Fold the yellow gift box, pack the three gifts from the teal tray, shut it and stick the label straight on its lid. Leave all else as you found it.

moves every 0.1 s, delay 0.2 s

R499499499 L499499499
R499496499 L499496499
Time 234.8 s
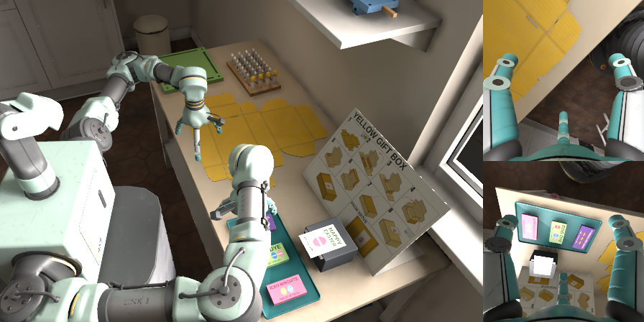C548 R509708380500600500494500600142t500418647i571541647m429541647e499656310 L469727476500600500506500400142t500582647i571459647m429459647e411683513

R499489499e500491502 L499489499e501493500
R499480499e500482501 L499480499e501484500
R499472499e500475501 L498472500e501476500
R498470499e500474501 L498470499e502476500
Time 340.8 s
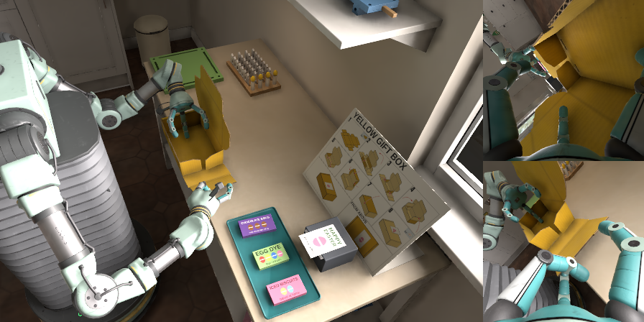C548 R480737439506529595532590470084t500528602i557534646m454529647e424712337 L459737495533553422481585550139t500605630i555469646m445468647e382732512

R506483520501488523500 Lt500509494
R501482524500481514500t500500499 Lt500509493
R498481527500476506500t500500498 Lt500510493
R494481529501476502500 Lt500509493
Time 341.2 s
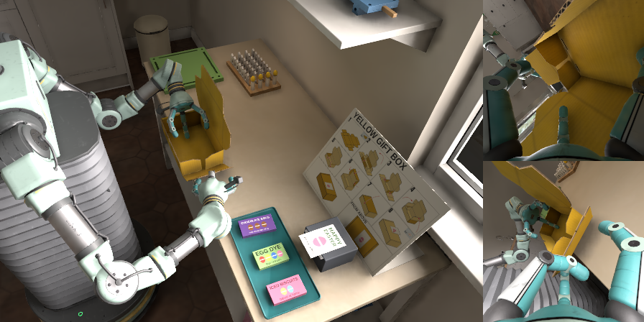C548 R482730445485527595505596473084t500528603i557534646m454530647e437709345 L460737495533553422481585550140t500607631i555469646m445468647e382732512

R492483530501481500500 Lt500508493
R489485530500489499500 Lt500505494
R488486531t500500501 Lt500504495
R486487532t500500502 Lt500502496
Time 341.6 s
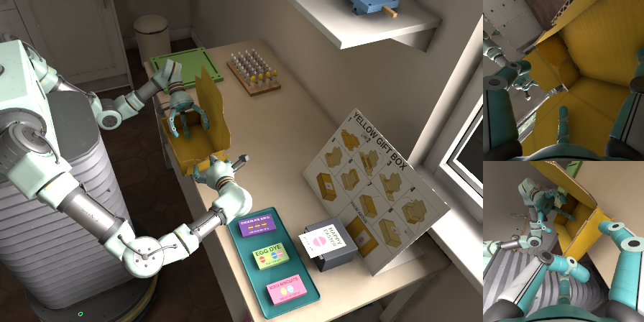C548 R479724455461526588510597476083t500528601i557534646m454529647e447707359 L460737495533553422481584550140t500607631i555469646m445468647e382732512

R487489531 Lt500502497
R489491525 Lt500503497
R492494518 Lt500507496
Lt500508496
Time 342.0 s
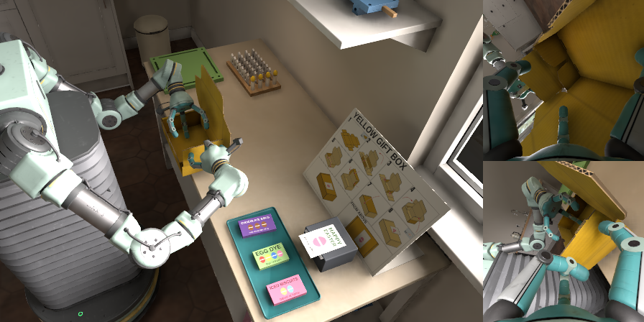C548 R474720466460527588511596476083t500528603i557534646m455529647e449708363 L459737495533554422481584550138t500604630i555469646m445468647e382733512

R500500498t500500499
R507504483 Lt500509494
R513508470 Lt500509493
R516513462 Lt500509493
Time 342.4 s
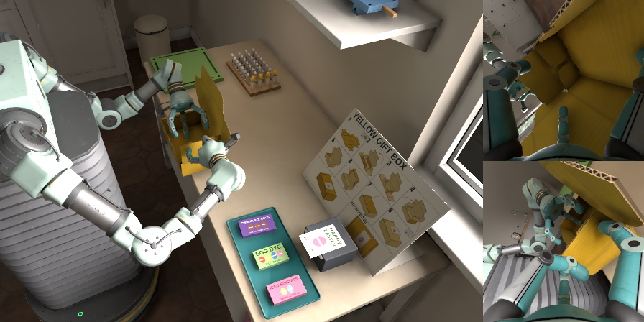C548 R474720466461526588511596476083t500528602i557534646m455528647e449708363 L459737495533553422481585550139t500606631i555469646m445468647e382732512

R514519465501501500500t500500501 Lt500510493
R509525478501503501500
R504532491502506501500e486519500 Lt500509493
R501541500503511501500 Lt500506494
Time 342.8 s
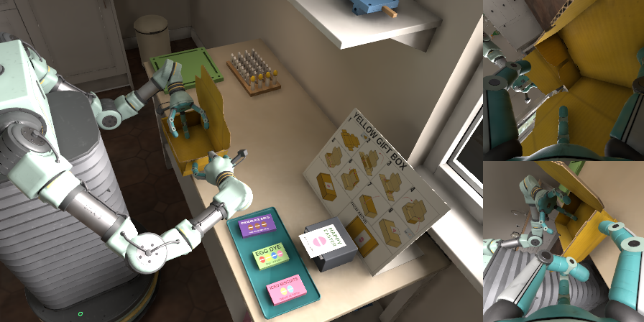C548 R479727454462525589510597477083t500528602i557534646m455528647e446708358 L460737495533553422481585550140t500607631i555469646m445468647e382732512

R500542502504513501500
R500527501503510501500t500500499 Lt500505494
Lt500504495
Rt500500497 Lt500502496
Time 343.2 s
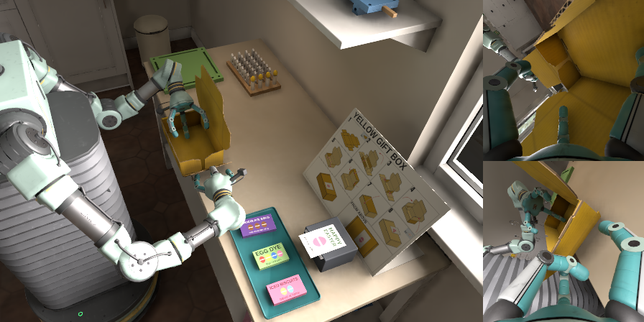C548 R480740454474521594506598480083t500528603i557534646m455528647e439717358 L459737495533554422481584550139t500606631i555469646m445468647e382733513

Rt500500499
Rt500499497 Lt500505496
Rt500497497i503501502m486506500 Lt500508496
Ri512506498m485507499 Lt500507496
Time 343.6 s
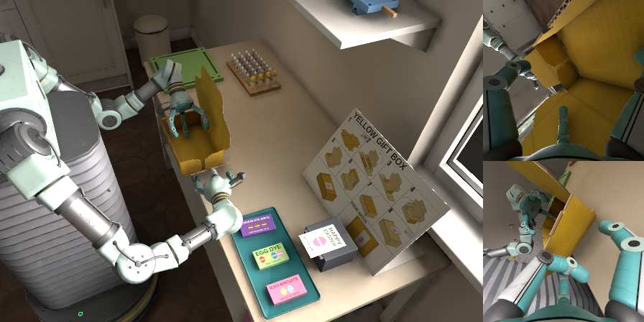C548 R480741454475521595505598480083t500528600i557534646m455528647e438717358 L459737495533554422481584550138t500604630i555469646m445468647e382733513

Rt500500503i520511493m479510496 Lt500508496
R500500501t500502505i520511492m480511494 Lt500509494
Ri519511490m480511492
Rt500501499i514508492m482511491 Lt500510493
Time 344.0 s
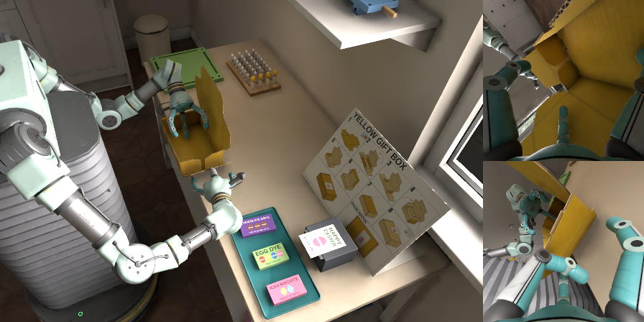C548 R480741453475521595505598480109t500527601i574543642m435538645e438717358 L459737495533553422481585550139t500606630i555469646m445468647e382733512

Rt500500494i511506493m486508492
Rt500499495i508505495m489506494 Lt500509493
Rt500498497i507504496m492504496 Lt500506494
Rt500495501i506503496m494503497 Lt500505494
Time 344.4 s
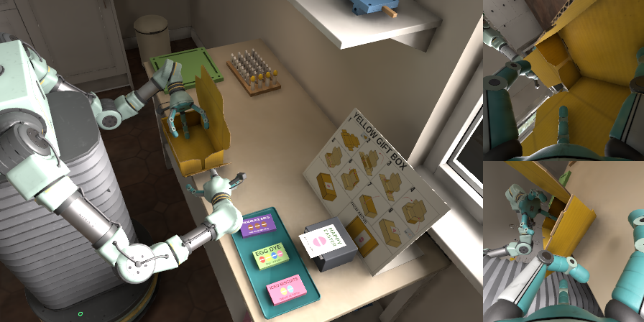C548 R480741453475521595505598480136t500528598i589552633m416549635e439717358 L460737495533553422481585550140t500608631i555469646m445468647e382733512

Rt500497500i506503495m494504497 Lt500504494
Rt500501502m494504496 Lt500503496
Rt500505502m494504495 Lt500502497
Rt500507504m495503495 Lt500504497
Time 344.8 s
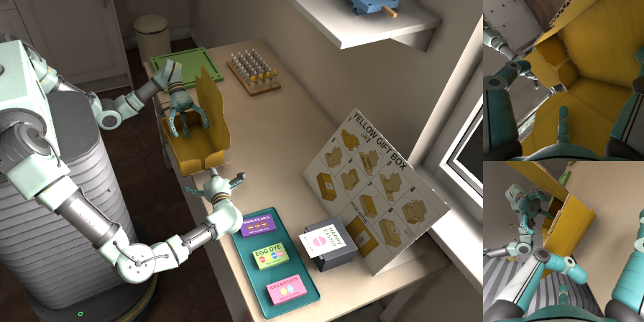C548 R480741454475521594505598480142t500525598i596555628m407554631e439717358 L459737495533554422481584550139t500605630i555469646m445468647e382733513

R497499504501498500500t500507506 Lt500507496
R493499514504494501500t500505508m498501498 Lt500508496
R489499524507491502500t500501507e505513531 Lt500508495
R488499529507491502500t500496504e503516536 Lt500509494
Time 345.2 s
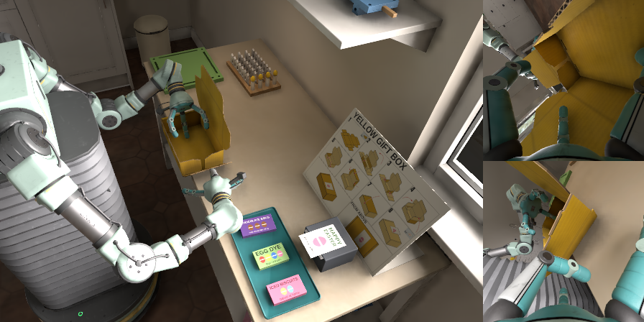C548 R479741455472519594506598482142t500533605i597556627m403556627e439718360 L459737495533553422481585550139t500606630i555469646m445468647e382733513

R488498528506493502500t500491504e501515533 Lt500509493
R489495525506495502500t500489504e500512528
R490492523505496502500t500490503e499511525 Lt500509493
R491490522504497502500t500495500
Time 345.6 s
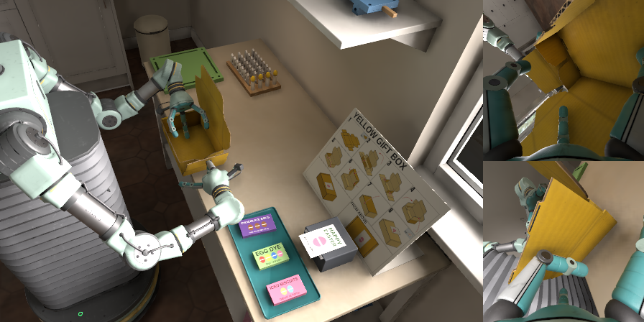C548 R475740465462510592504600491142t500526610i597556627m403556627e439723372 L460737495533553422481585550140t500607630i555469646m445468647e382732512

R491489520502498501500t500500498
R492489517 Lt500507494
R494489515 Lt500506495
R495490514 Lt500504495
